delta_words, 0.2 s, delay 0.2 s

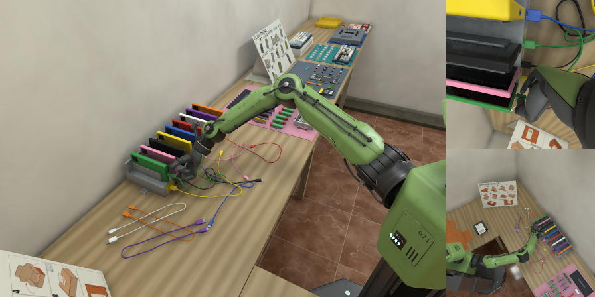R -204 698 715, -84 11 -53, 11 99 2, 4, tips 16 34 106, 18 60 108, 7 45 63, -10 43 55. Base. Camera 789, -2 63 78, 100 2 0

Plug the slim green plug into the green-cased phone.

R near 4 tipaway 0 close 1t501500500i500500500m500498507r500497506 B500500500
